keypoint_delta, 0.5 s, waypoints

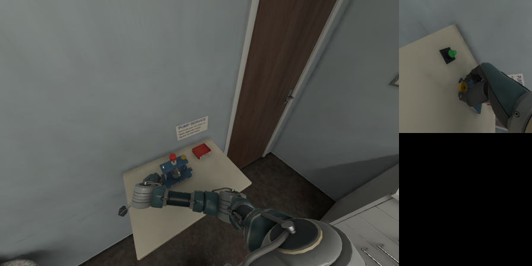R -217 664 332, 28 94 21, -57 -1 82, 12, tips 15 28 124, 16 66 125, 6 45 63, -11 43 56, -22 42 51. Base. Camera 1622, 0 65 76, 100 0 0

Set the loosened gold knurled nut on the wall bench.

R500542498493501510507501490t501514496i502486496m500499500r500500500l500500500 B500500500
